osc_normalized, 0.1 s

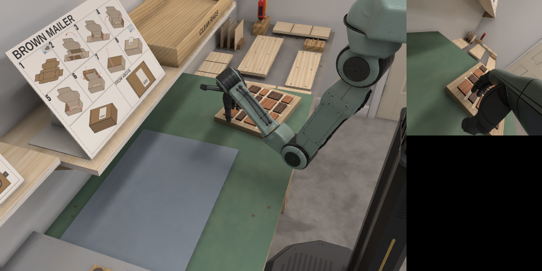R 513 -249 95, 1 -1 -100, 1 -100 1, 68, tips 19 12 149, 31 99 150, 8 100 150, -13 49 79. Base. Camera 122 996 1050, 30 -71 -64, -93 -36 -3

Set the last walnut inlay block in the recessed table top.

[0.031, 0.129, -0.001, 0.013, -0.004, 0.102, -0.18, 0.000, 0.000, 0.000, 0.000, 0.000, 0.000, 0.000, 0.000, 0.000, 0.000, 0.000, 0.000, 0.000, 0.000, 0.000]
